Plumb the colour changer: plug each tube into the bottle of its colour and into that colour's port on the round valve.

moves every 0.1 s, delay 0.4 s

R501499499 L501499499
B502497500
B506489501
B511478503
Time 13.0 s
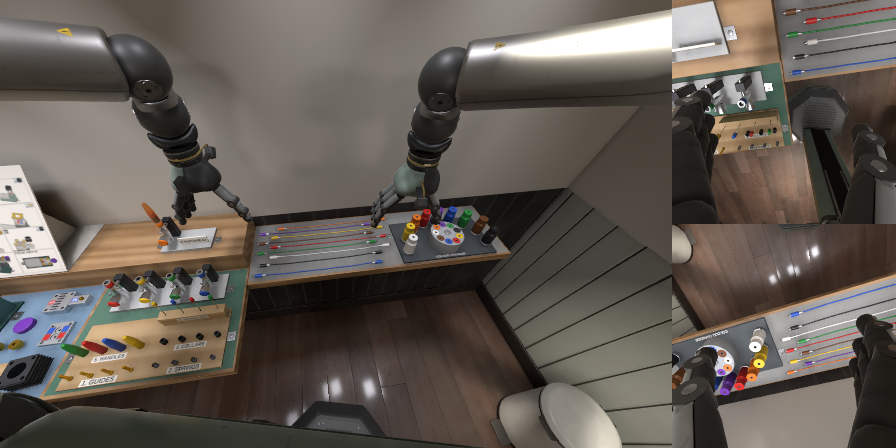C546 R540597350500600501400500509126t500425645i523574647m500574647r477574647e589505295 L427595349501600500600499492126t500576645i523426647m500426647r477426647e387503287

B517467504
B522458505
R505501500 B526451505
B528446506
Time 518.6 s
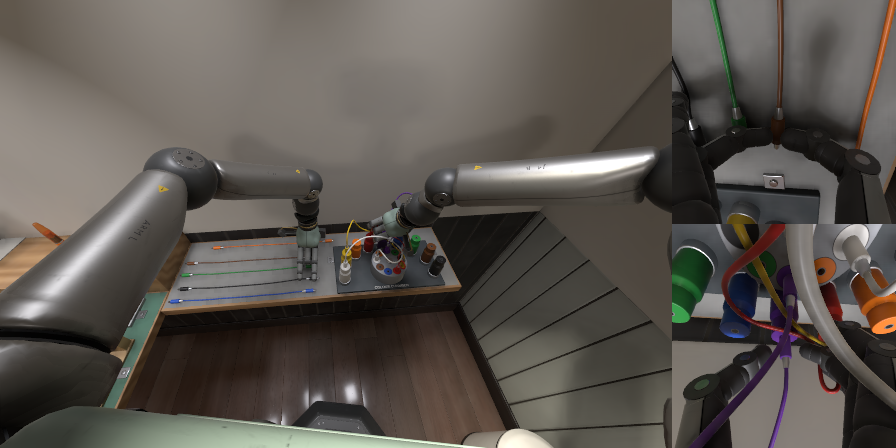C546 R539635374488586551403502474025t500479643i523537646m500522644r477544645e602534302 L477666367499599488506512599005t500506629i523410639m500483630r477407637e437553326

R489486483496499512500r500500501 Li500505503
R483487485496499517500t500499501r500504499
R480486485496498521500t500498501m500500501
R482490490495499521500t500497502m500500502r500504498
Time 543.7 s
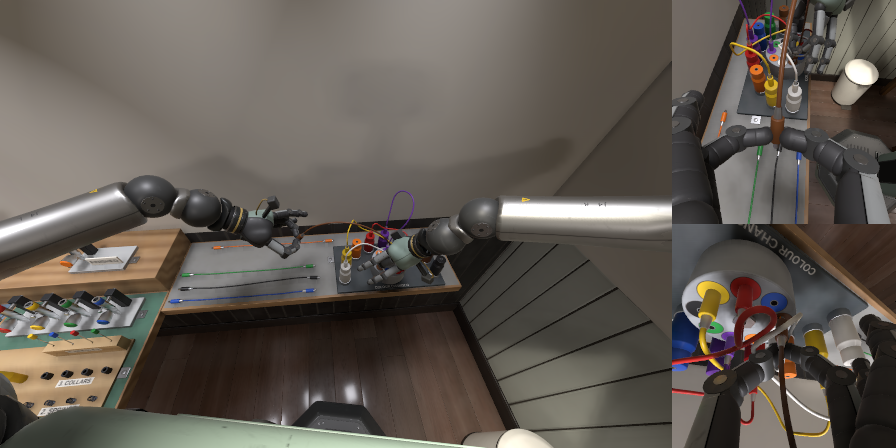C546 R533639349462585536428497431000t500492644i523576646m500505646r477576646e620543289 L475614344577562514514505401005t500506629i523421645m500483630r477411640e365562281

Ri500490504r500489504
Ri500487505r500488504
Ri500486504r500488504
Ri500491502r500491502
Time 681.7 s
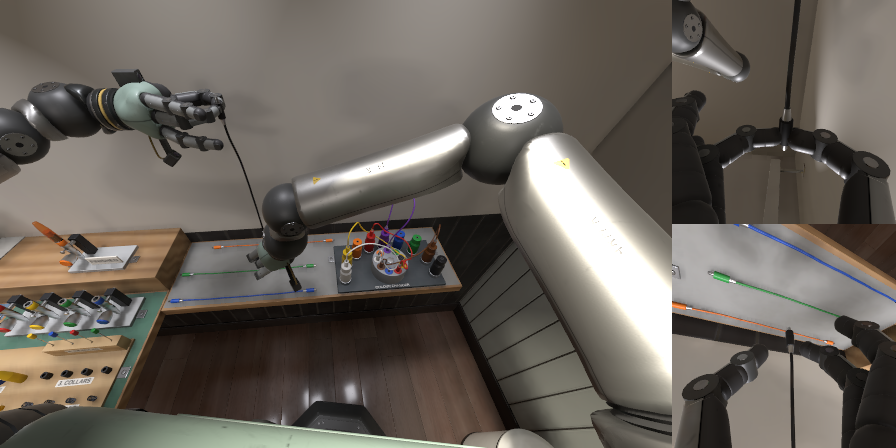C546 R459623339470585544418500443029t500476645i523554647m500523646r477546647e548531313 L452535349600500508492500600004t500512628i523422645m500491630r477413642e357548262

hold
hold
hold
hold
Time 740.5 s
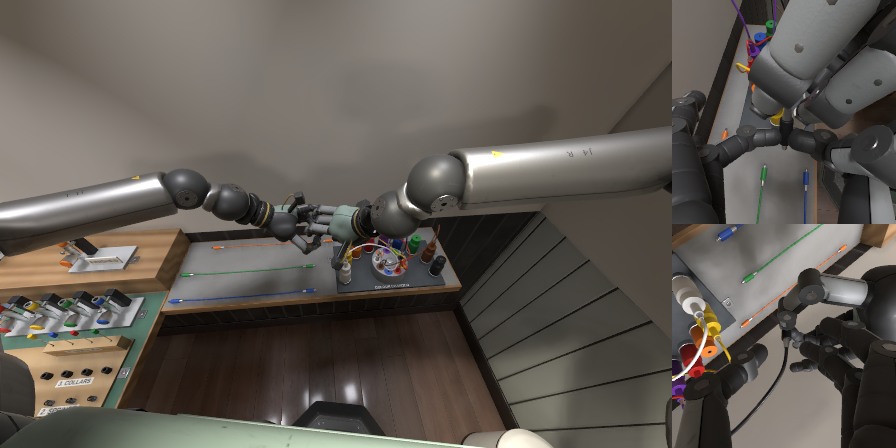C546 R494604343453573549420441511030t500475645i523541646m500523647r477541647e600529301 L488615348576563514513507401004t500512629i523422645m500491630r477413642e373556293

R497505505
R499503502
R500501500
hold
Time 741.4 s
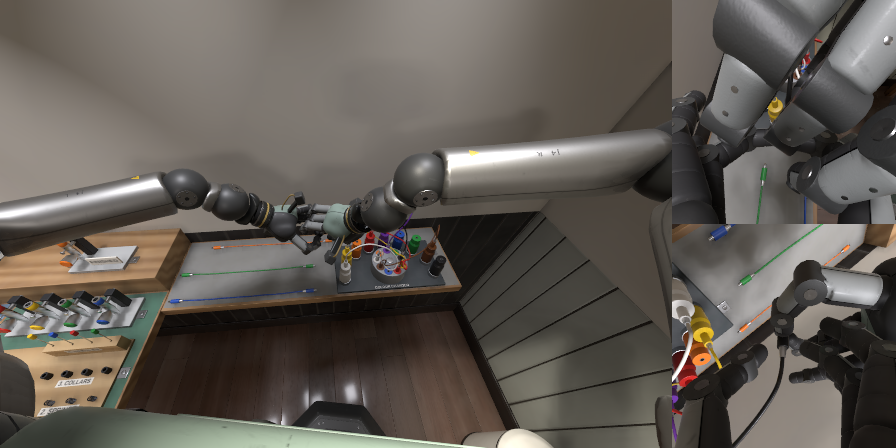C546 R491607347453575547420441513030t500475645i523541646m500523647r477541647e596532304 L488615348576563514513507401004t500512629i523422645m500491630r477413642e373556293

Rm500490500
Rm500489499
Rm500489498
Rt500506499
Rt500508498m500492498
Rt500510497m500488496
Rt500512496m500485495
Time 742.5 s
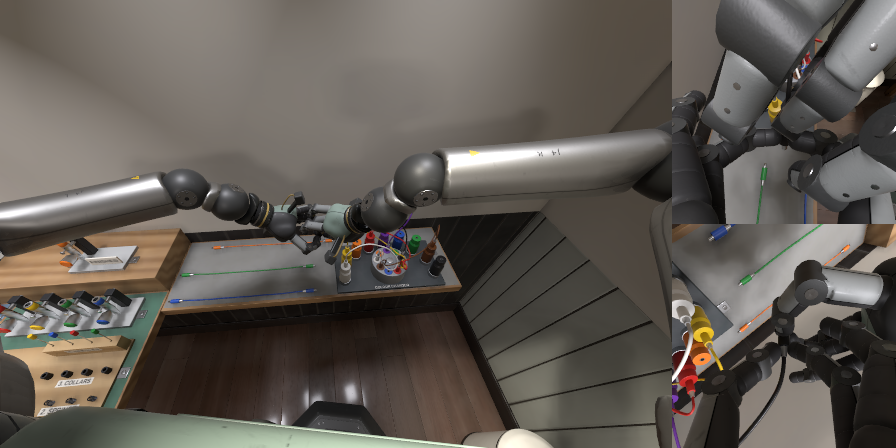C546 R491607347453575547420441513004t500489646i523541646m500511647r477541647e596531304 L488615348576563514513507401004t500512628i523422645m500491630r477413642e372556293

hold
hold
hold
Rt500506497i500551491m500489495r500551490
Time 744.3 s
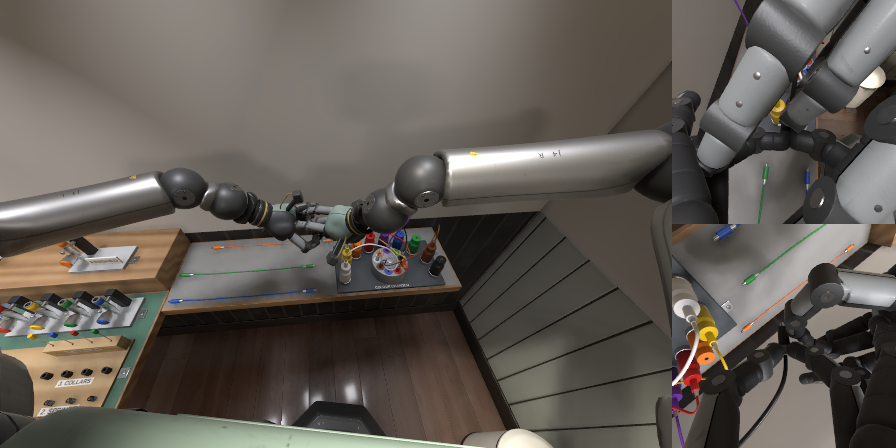C546 R492608347454575547419442514002t500491645i523584642m500510647r477570648e597532304 L487614349576563515514507401000t500511628i523419643m500498625r477413642e372555292

Rt500510496m500484493r500519490 Lt500482487m500522484
R501499499500500500500i500505497m500483492r500518490 L501499499500500500500
Rt500511495i500505497m500481491r500518491 Lt500484487m500521483
Rt500512494i500502499m500480490r500514493
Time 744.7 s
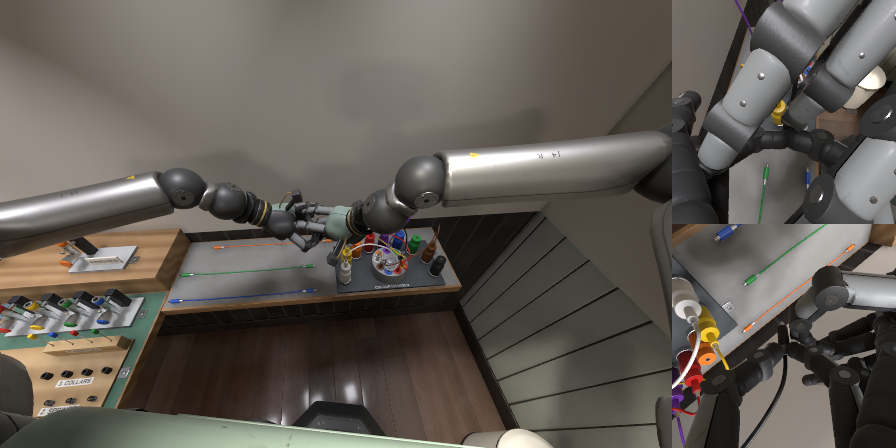C546 R492608347454576546419442514001t500490645i523585642m500509647r477572648e597532304 L487614349576562516514507401000t500510629i523419643m500498627r477413642e372555292

hold
Rt500513494i500498501m500478489r500509495 Lt500486487m500520483
Ri500490505r500499500 Lt500489490i500507503m500515487r500502501
Ri500492504r500489504 Lt500493493m500510492r500504502
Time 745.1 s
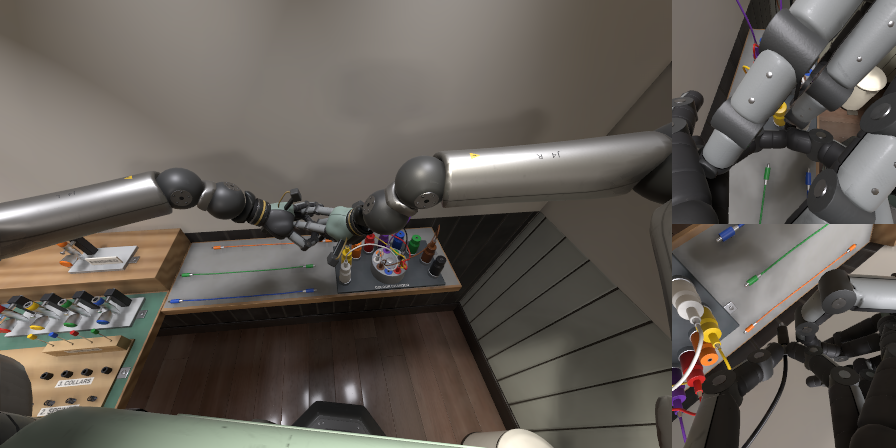C546 R492609347454576546419443515001t500491645i523589639m500509647r477578645e597532304 L487613349577562516515508401000t500509629i523421644m500497628r477413642e371555291

Ri500487506r500486505 Lt500497496i500507503m500504497r500504502
Ri500487506r500488504 Lt500501499i500507503m500498501r500502501
Ri500487505r500492502 Lt500503500i500501500m500495503r500494496
Ri500487504r500495501 Li500492497r500488493
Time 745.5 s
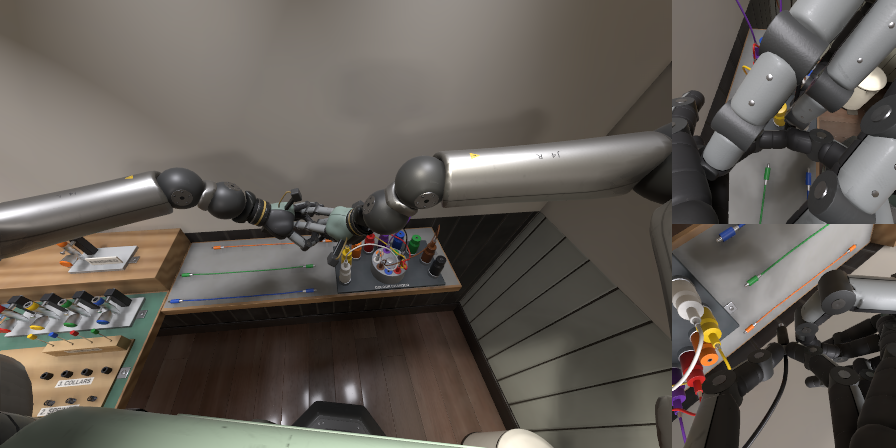C546 R492609347454576546419443514000t500491645i523586641m500509647r477576646e597532304 L487613349577562516515508401000t500509628i523422645m500498627r477414642e371555292

Ri500490503r500496500 Li500486494r500486491
Ri500492502r500496500 Lt500493496i500485493m500509494r500486491
Ri500494501r500496500 Lt500502501i500475484m500496502r500483487
Lt500499502m500499503
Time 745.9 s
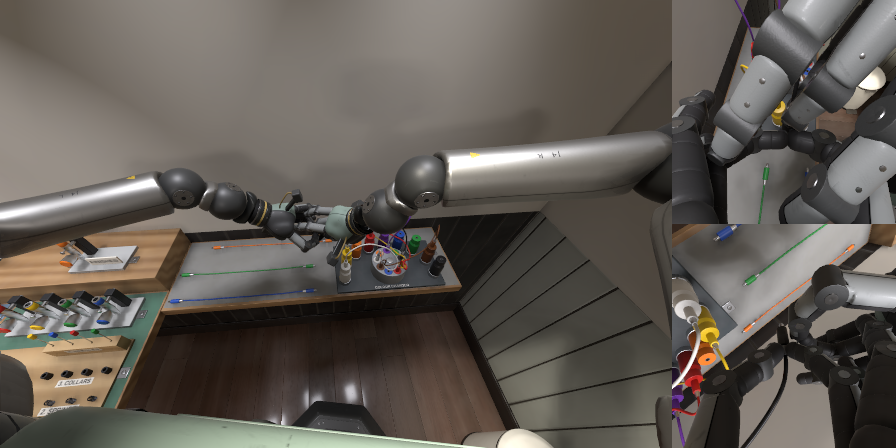C546 R492608347454576546420442514000t500491645i523571648m500509647r477562650e597532304 L487614349577562516514507401000t500512628i523430648m500496627r477422646e372555292

hold
Lt500498501
Lt500497500m500501500
Lt500504500m500494500r500497497
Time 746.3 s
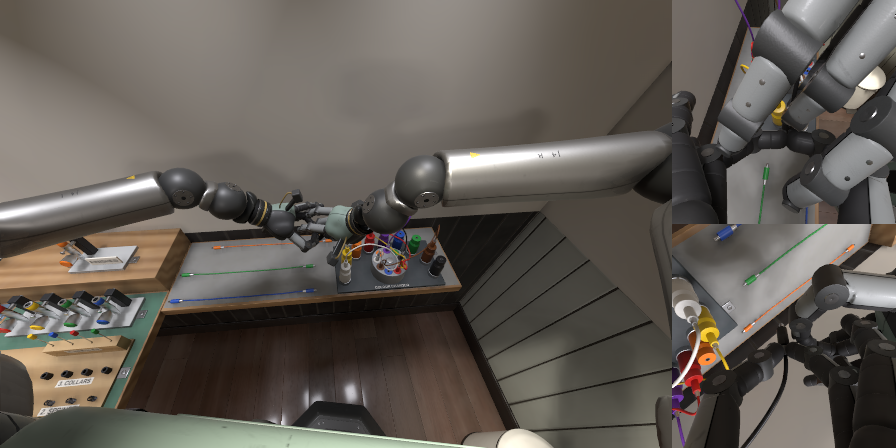C546 R492608347454576546419442514000t500491645i523560651m500509647r477557651e597532304 L487614349577562516514507401000t500511627i523411639m500496627r477407637e372555292

Lt500508500m500490500
Lt500511500m500488500r500497497
Lt500510500m500490500
hold
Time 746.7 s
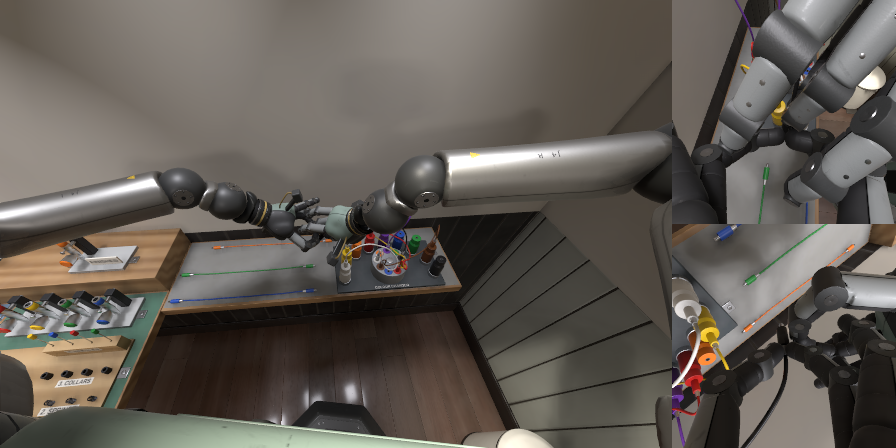C546 R492608347454576546419442514000t500491645i523558651m500509647r477556651e597532304 L487614349577562516514507401000t500510629i523398629m500493631r477400631e372555292

Lt500503500m500497500
hold
hold
hold
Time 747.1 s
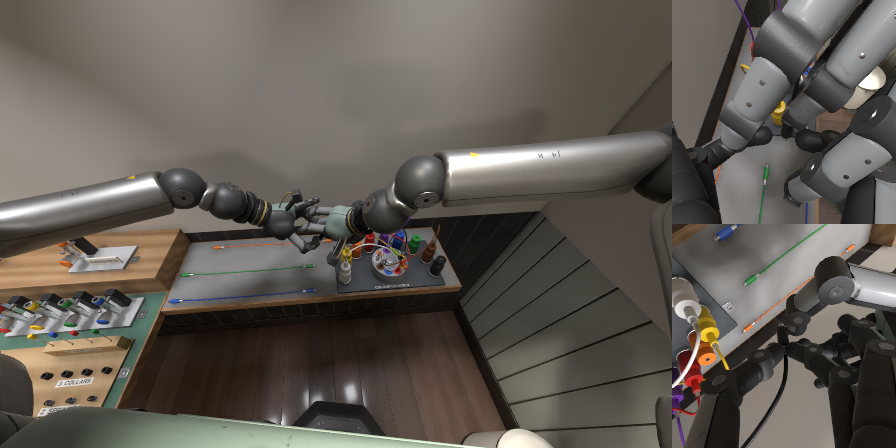C546 R492608347454576546419442514000t500491645i523558651m500509647r477556651e597532304 L487614349577562516514507401021t500520629i523397629m500481631r477400632e372555292

hold
L496498498501501501500
L487497497502502502500
R505495499 L477496497504504503500
R511487499 L470496496507506505500
R523484498501498499500 L469497497510510508500
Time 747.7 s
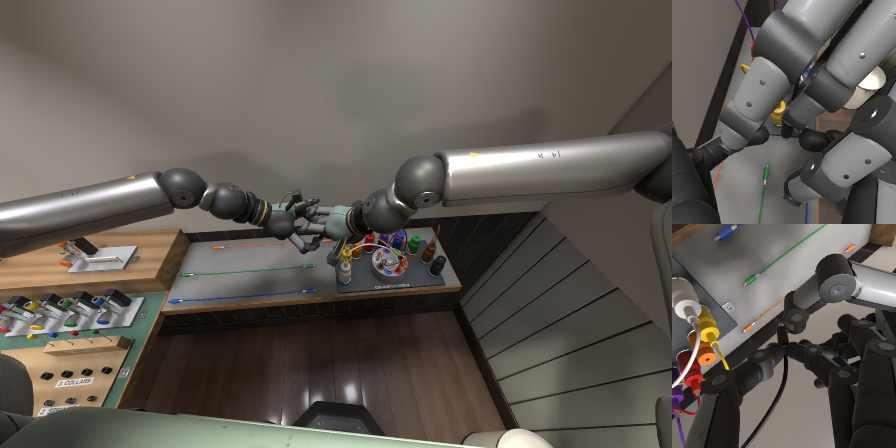C546 R492608347454576546419442514000t500491645i523558651m500509647r477556651e597532304 L487614349577562516514507401025t500522629i523397629m500479631r477400632e372555292

R538487494503494497500 L471499498514515512500
R549489492504491497500e544499467 L476500500517520516500
R553491491504490496500 L482501502520526519500
R553492490504490495500 L490502503521530520500e514483519
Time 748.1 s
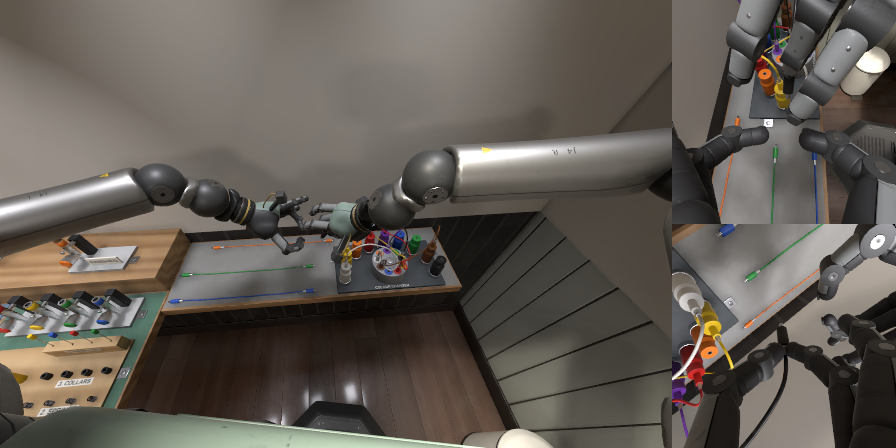C546 R495605347454576546419442513000t500491645i523558651m500509647r477556651e599531302 L476613348574566515506516402025t500522629i523397629m500479631r477400632e368554286

R552493490504490495500 L496504505520532520500e519481525
R552492491504490495500 L501506506518534520500
R552492491504489495500 L505508505516536520500
R552493493505487494500 L506509505515538520500
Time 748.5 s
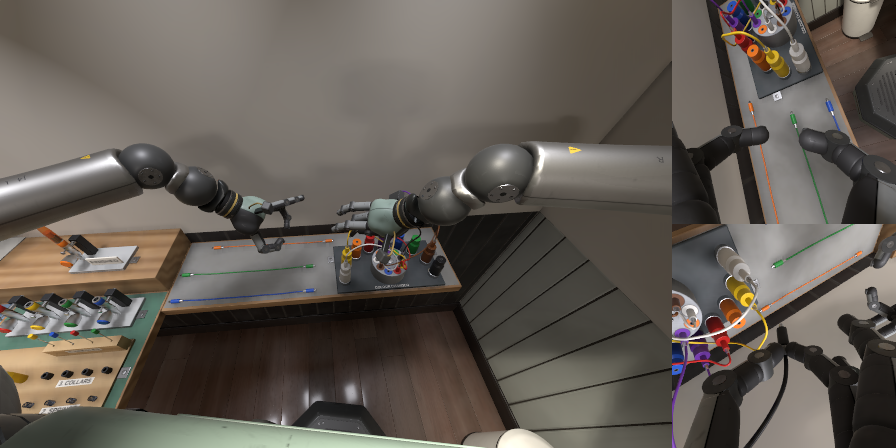C546 R516601344452576545415447499000t500491645i523558651m500509647r477556651e617530289 L465614349561578512468539414025t500522629i523397629m500479631r477400632e367550286

R551494497507483492500 L506511505513539520500e539481532
R546496502509479491500 L507513505511540518500e540480529
R538497507510477490500 L507514506510542515500
R532499510510477488500 L507517505508543512500
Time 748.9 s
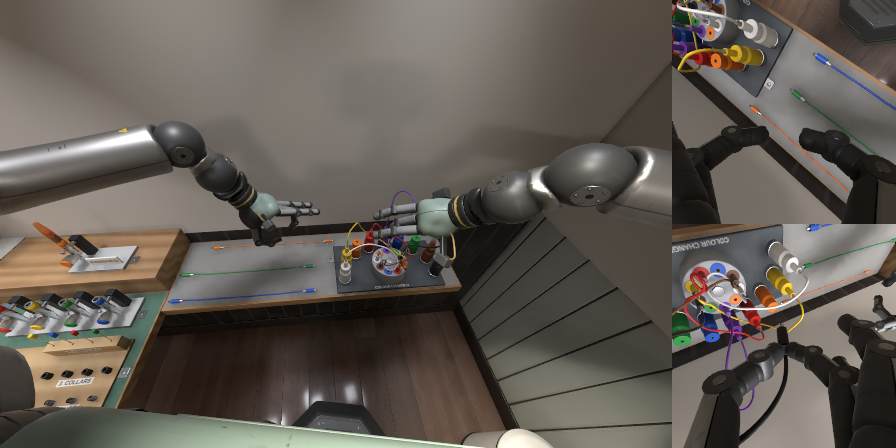C546 R539598341451577542413454482000t500491645i523558651m500509647r477556651e633534269 L466617351541591508420540456025t500522629i523397629m500479631r477400632e377542297

R529499511510476488500e498493502 L508520504506544511500
R529499510510476488500 L510523504505545511500
R530499510511476488500 L513526504504547511500
R529504510510477489500 L513527503502544510500e542500517
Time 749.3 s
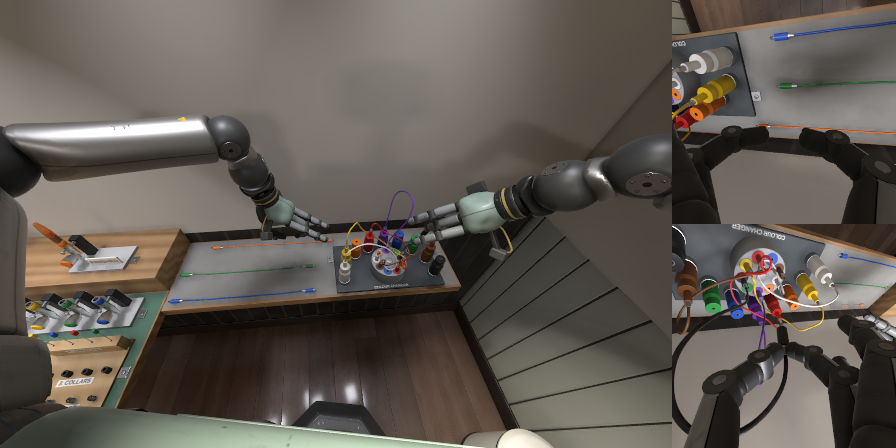C546 R557597342449578537419471450000t500491645i523558651m500509647r477556651e639538256 L468623354521598504404520518025t500522629i523397629m500479631r477400632e391535309

R528512510510478490500 L512527503501538507500e537501513
R520524507508483492500 L509526502501530504500
R509538502504491495500 L506528500500525502500
R501543499501497498500 L503527499500520501500
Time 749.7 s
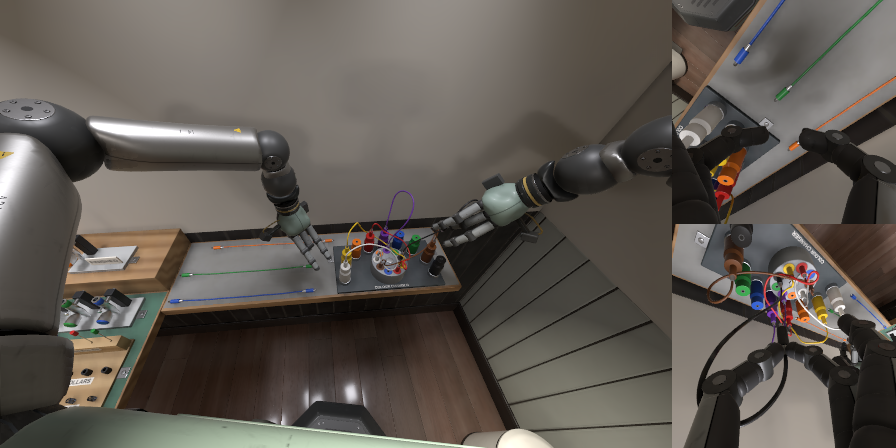C546 R571597347451582531439493421000t500491645i523558651m500509647r477556651e639536255 L473635356506600500436504577025t500522629i523397629m500479631r477400632e408534317

R499541499e499511508 L502527499501517500500
R499534499e498508508 L503523500501514500500
R499526498e498505506 L502517499500510500500
R499516498e499503504 L501510499500505500500
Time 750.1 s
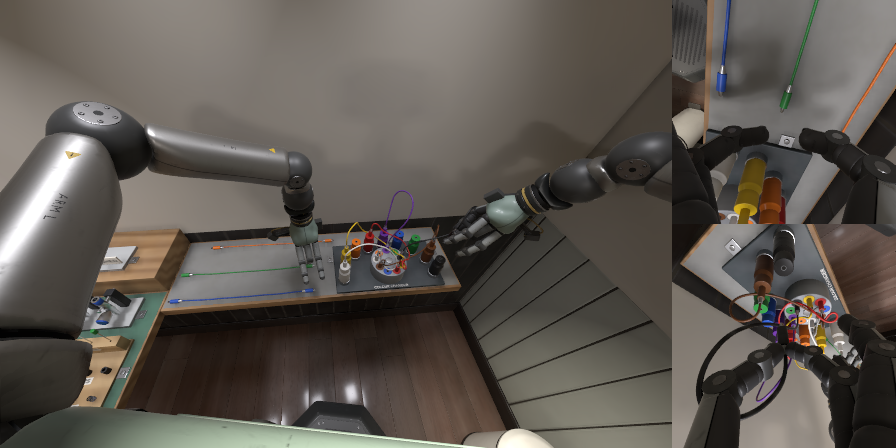C546 R578610350453584528456505410000t500491645i523558651m500509647r477556651e638538258 L477647357501600499475501597025t500522629i523397629m500479631r477400632e420536322

Re499501503
hold
hold
L499499499
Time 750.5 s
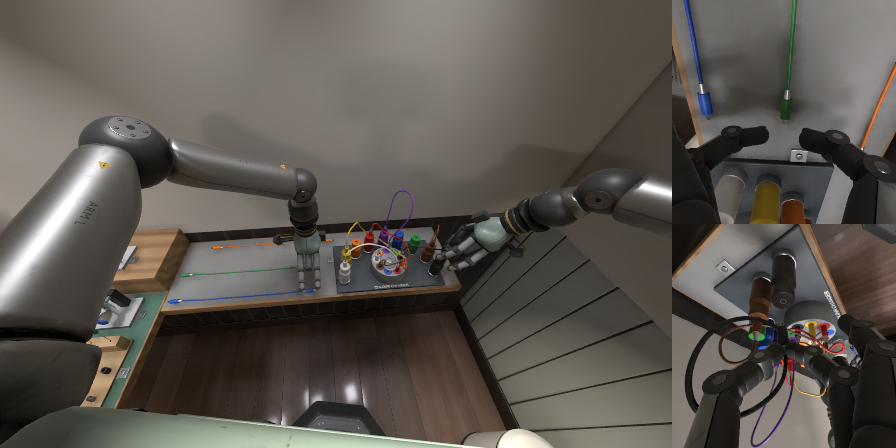C546 R578624349453584527457505410000t500491645i523558651m500509647r477556651e637541260 L478656357500600500493500600025t500522629i523397629m500479631r477400632e424540323

hold
hold
R497499500 L498500499
hold
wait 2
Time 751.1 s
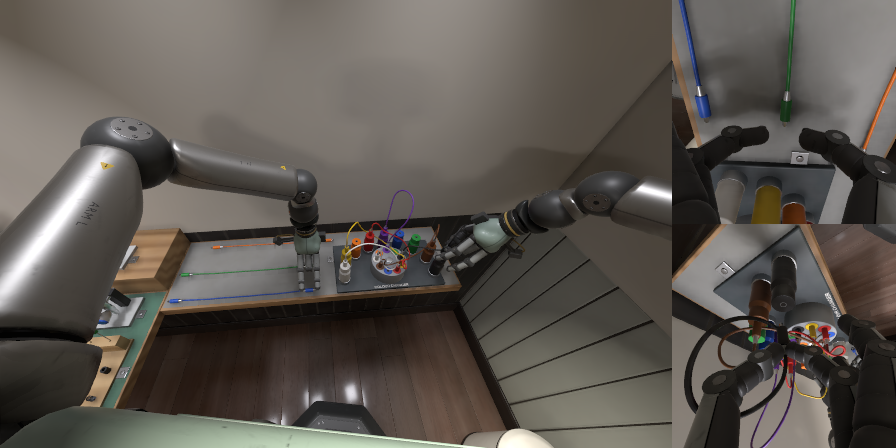C546 R578624350453584528456505410000t500491645i523558651m500509647r477556651e638542260 L478656357500600500494500600025t500522629i523397629m500479631r477400632e425541324

R500503500491500495500 L499507500
R502508501483500491500 L499514501
R499509502487500493500 L498518501
R498508500 L498517500
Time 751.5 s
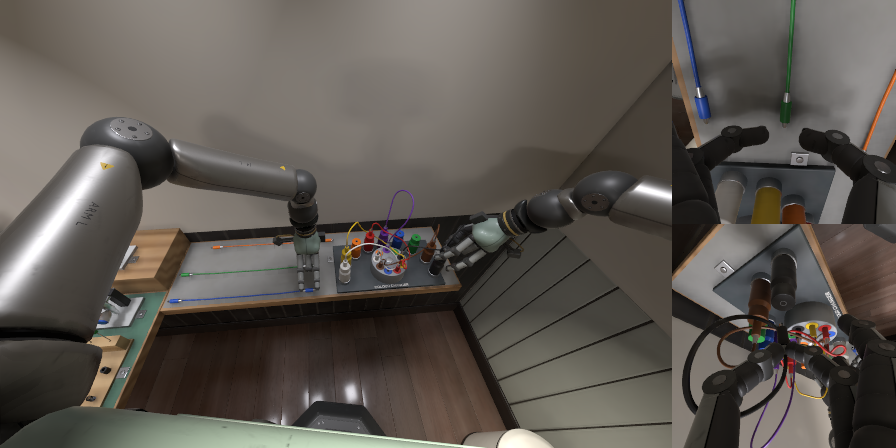C546 R578624350453584528456505410000t500491645i523558651m500509647r477556651e637542261 L478656357500600500494500600025t500522629i523397629m500479631r477400632e425541323

R500505498 L500512498
R501503497 L500507497
R500503498 L500503498
R499503499
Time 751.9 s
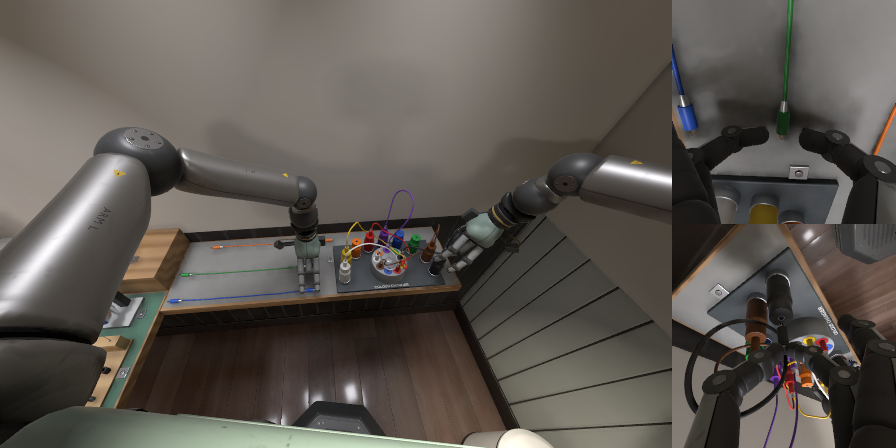C546 R578628350461591513456494410000t500491645i523558651m500509647r477556651e632538271 L478663357500600500493500600025t500522629i523397629m500479631r477400632e426545323

R498504500 Lr500497497
R499504499
Lr500497497
Lr500496496
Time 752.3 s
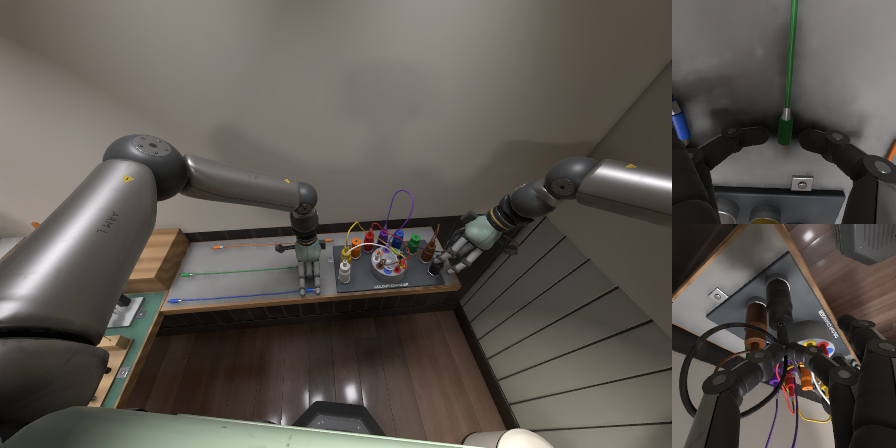C546 R579630350460591514456494410000t500491645i523558651m500509647r477556651e631539272 L478665357500600500494500600025t500522629i523397629m500479631r477400631e426548325

hold
hold
R500505499 Lr500496495
R501507499
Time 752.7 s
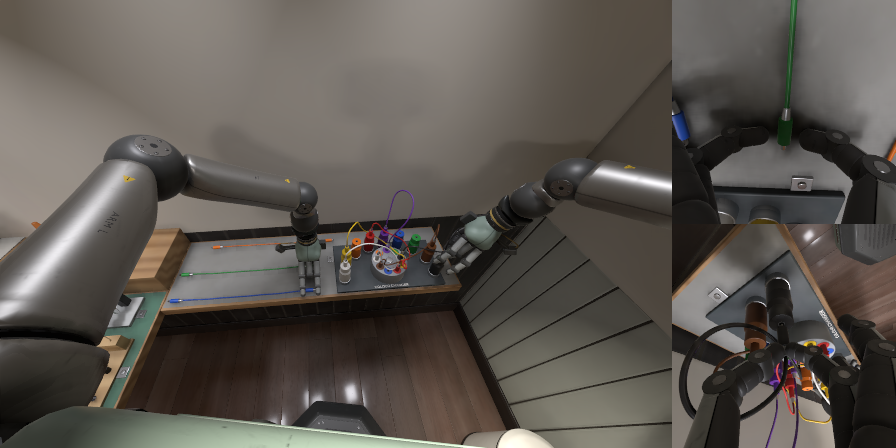C546 R579630350460591514456494410000t500491644i523558651m500509647r477556651e632539272 L478666357500600500494500600025t500522629i523397629m500479631r477400631e427548325

R502507498 Lr500496496
R502508497i500496500r500496500 Lr500498498
hold
R500507498i500496500r500496500 L499500500
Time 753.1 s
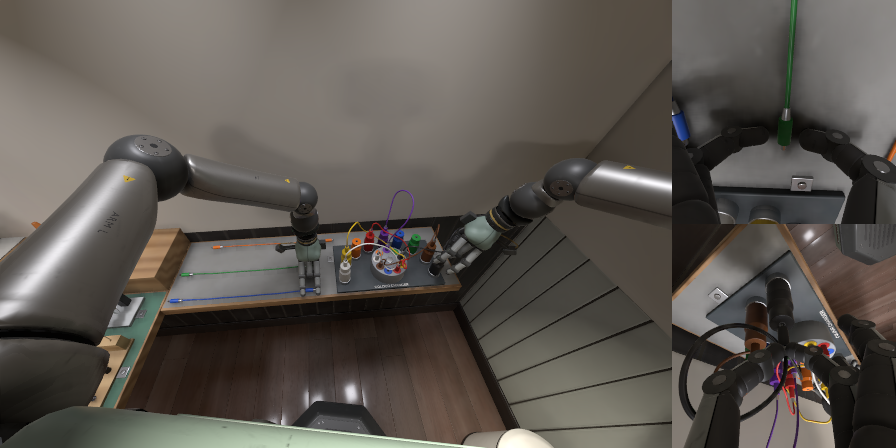C546 R579630351460591514456495410000t500492644i523558651m500509647r477556651e632539273 L478666357500600500494500600025t500522629i523397629m500479631r477399631e427548325

Ri500496500r500496499 Lr500502501
Ri500496500 Lr500501501
Ri500496499r500496499
R500508498
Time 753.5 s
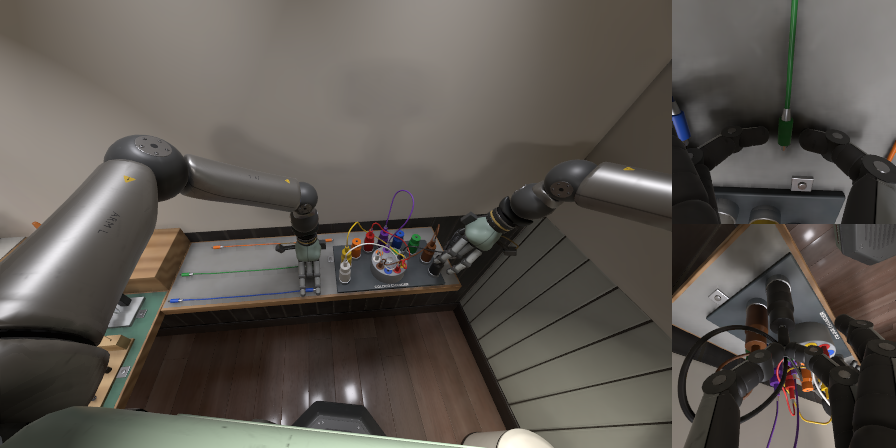C546 R579631351460591514456495410000t500492644i523555651m500509647r477553651e632539273 L478666358500600500494500600025t500522629i523397629m500480631r477399631e427548325

Lr500500499
R500509498 Lr500499499
Lr500498498
Lr500495495
hold
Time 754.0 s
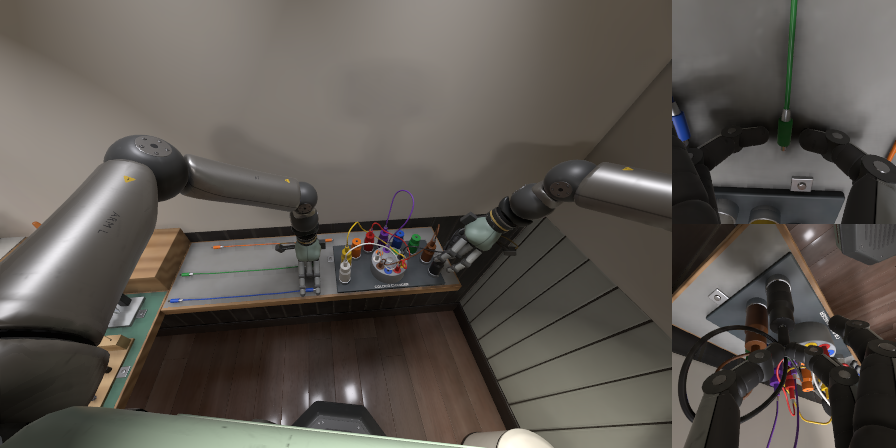C546 R579631351460591514456495410000t500492644i523550650m500509647r477547649e632540273 L478666358500600500494500600025t500522629i523397629m500479631r477400631e427548325

Lr500495495
Lr500495494
Rt500496499i500498499m500498498r500498499 Lr500494494
Rt500491499m500505499 Lr500495495
Rt500492498i500497499m500505499 Lr500497497
Rt500490499i500497499m500507501r500498499 Lr500498498
Rt500492500i500496499m500508502r500497499 Lm500501500
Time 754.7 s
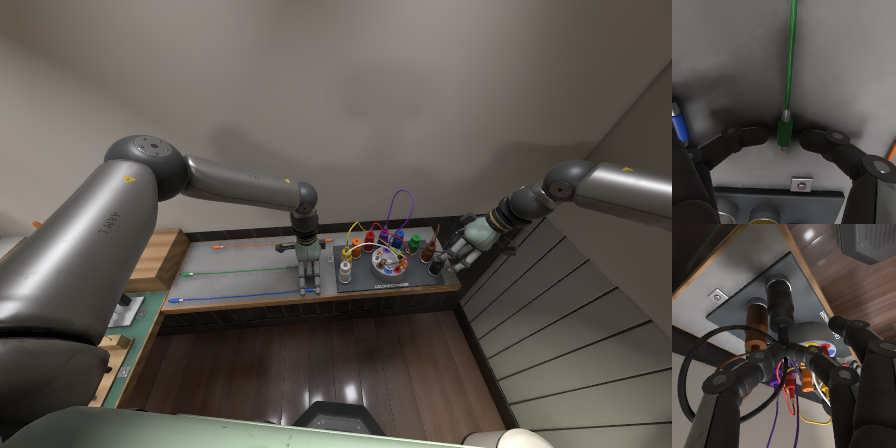C546 R579631351460591514456495410000t500492644i523550650m500509647r477547649e632540273 L478666358500600500494500600025t500522629i523397629m500479631r477399631e427548325

Rt500498501m500504501r500497499 Lr500498498
Rt500502502i500497499m500501501r500498499
Ri500497499m500498500 Lr500498498
Rr500499499
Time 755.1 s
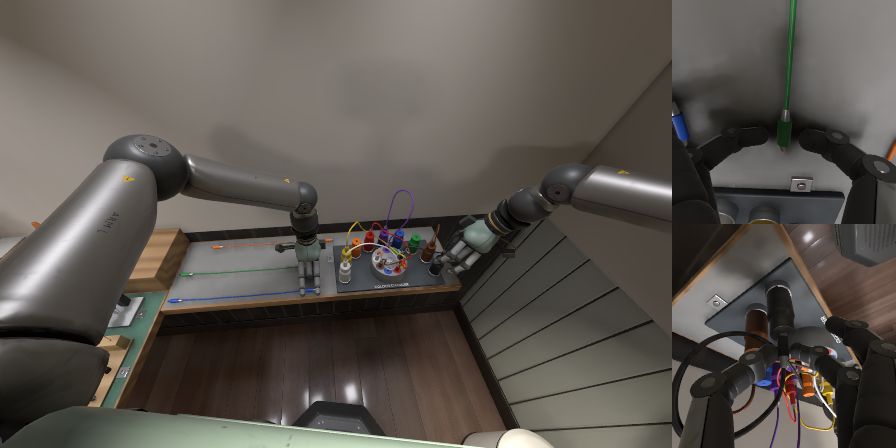C546 R579633350460591513456494410010t500485643i523547649m500513645r477545649e631540273 L478665357500600500494500600025t500522629i523397629m500479630r477398630e427548325

Rt500502501m500499500
hold
hold
Lm500499500
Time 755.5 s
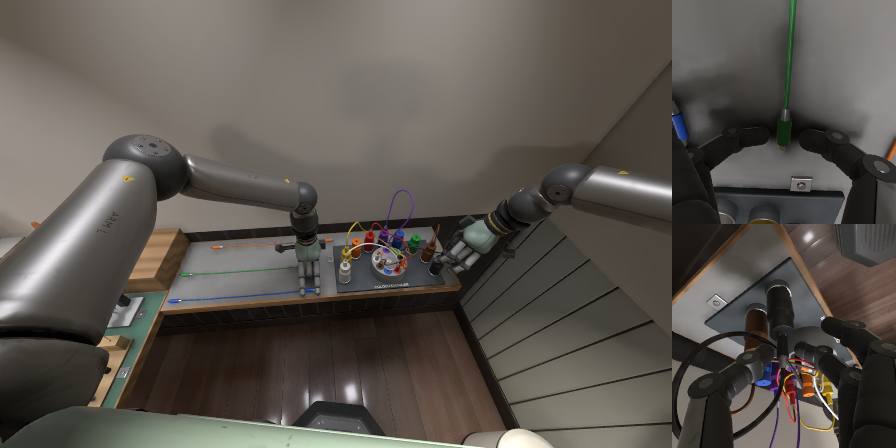C546 R579633350461591513456494410018t500481644i523543647m500518647r477542647e631540273 L478665357500600500494500600024t500522629i523397629m500480630r477398630e426548324

R499499499500499500500
R498497499503496503500
R498495500506494505500
R498494499507493506500
R498494499507493506500
R498496499504496504500
hold
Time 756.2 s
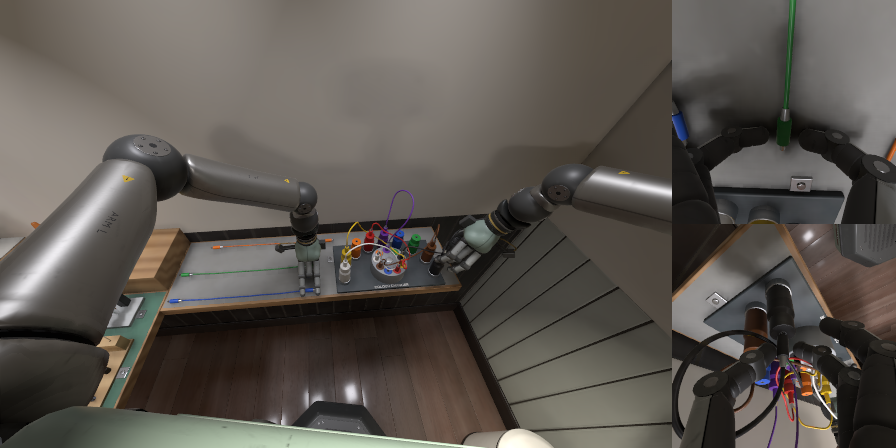C546 R579633350460591513458494410015t500484645i523541647m500516647r477541647e632540272 L478666357500600500494500600025t500522629i523397629m500479630r477398630e426548324

hold
Lt500501501
Rt500507500m500494500
Rm500492500
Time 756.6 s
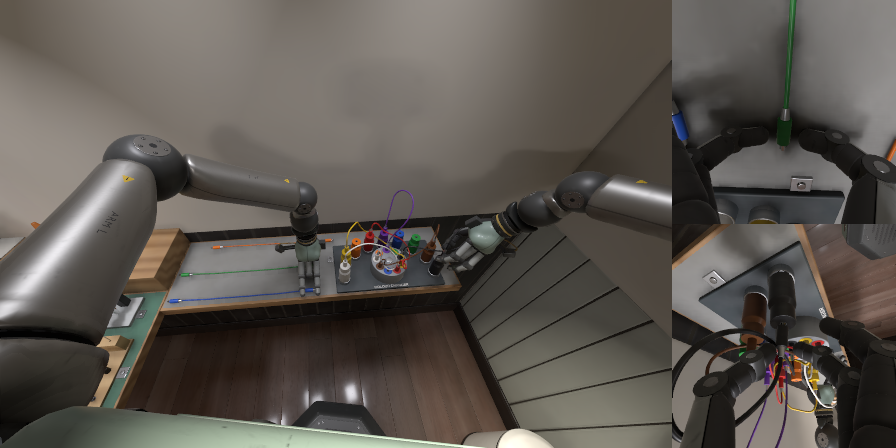C546 R578631350451585517467500406015t500484645i523541647m500516647r477541647e634542268 L478666357500600500494500600025t500522629i523397629m500479630r477398630e426548324

Rm500492499
Rt500507499m500494498
R499499499t500509498m500490496
Rt500510497m500489496
Rt500510497m500489496
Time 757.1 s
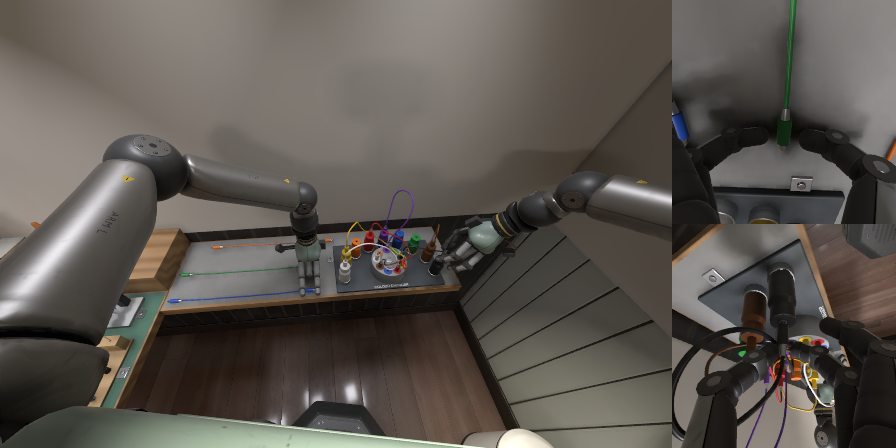C546 R578631350450585517467500406010t500486645i523541647m500514647r477541647e634542268 L478666357500600500494500600025t500522629i523397629m500479630r477398630e426548324

Rt500510496m500488495
Rt500509495
Rt500508495
hold
